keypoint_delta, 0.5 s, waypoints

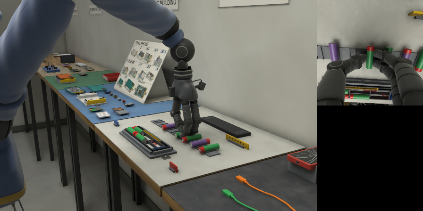R 72 376 1090, 0 100 0, 45 0 -89, 13, tips 0 -19 176, 15 17 178, -15 17 177. Base. Camera 402, -1 25 97, 100 3 0

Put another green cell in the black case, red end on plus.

R493452498508501489493501511t500506498i500497499m500495499 B500500500
